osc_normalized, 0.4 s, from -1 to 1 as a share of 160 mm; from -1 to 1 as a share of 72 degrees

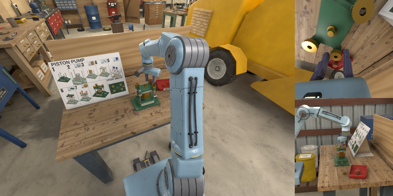R 585 -82 154, 0 0 -100, 77 64 0, 37. Base. Camera 16 153 573, 67 -28 -69, -38 -92 0

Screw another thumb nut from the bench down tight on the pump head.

[-0.080, 0.033, -0.003, -0.005, 0.004, 0.652, -0.02, 0.000, 0.000, 0.000]
